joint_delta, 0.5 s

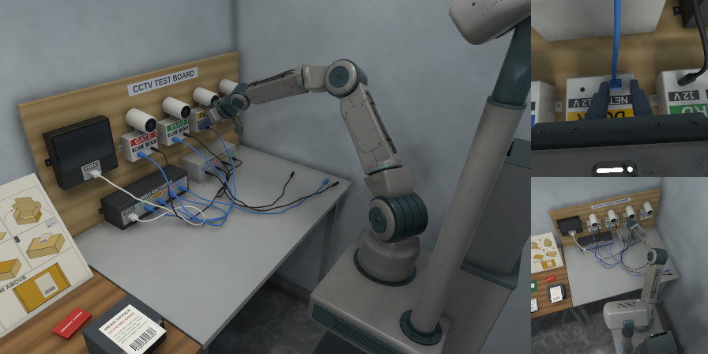R joints 34 41 39 81 -46 17 22, 807 -92 209, 77 2 -64, -3 100 0, 28. Torso joints 422. Base. Camera -83 786 717, 49 -71 -51, -81 -58 3

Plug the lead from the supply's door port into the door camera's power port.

R501416457582484492598500 T501 B499500499
